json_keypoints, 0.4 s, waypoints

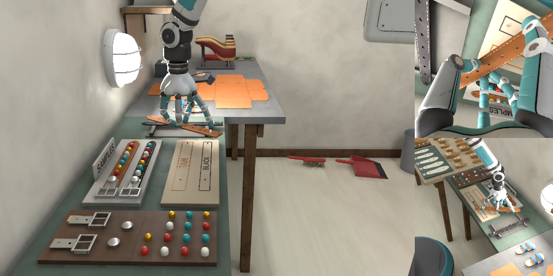R 645 -41 68, 0 0 -100, 15 99 0, 25, tips 0 -22 147, 90 -29 144, 11 16 147, -11 16 147, -95 -31 143. Base. Camera 134 798 437, 41 -82 -40, -90 -44 -1
{"arm": {"points": [645.1, -41.4, 187.9, 641.8, -63.4, 67.8, 648.4, -19.1, 67.9], "thumb": [0.0, -22.0, 146.9], "index": [90.3, -29.3, 144.5], "middle": [10.6, 16.4, 146.7], "ring": [-10.7, 16.3, 146.7], "little": [-95.4, -30.7, 142.8]}, "base": [0.0, 0.0, 0.000]}

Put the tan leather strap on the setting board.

{"arm": {"points": [623.6, -6.0, 187.8, 617.1, -19.9, 67.9, 630.2, 7.3, 67.8], "thumb": [0.0, -7.1, 139.2], "index": [89.5, -29.0, 144.8], "middle": [3.8, 5.5, 139.8], "ring": [-4.2, 5.4, 140.0], "little": [-90.9, -29.6, 144.2]}, "base": [-0.1, -0.2, 0.000]}
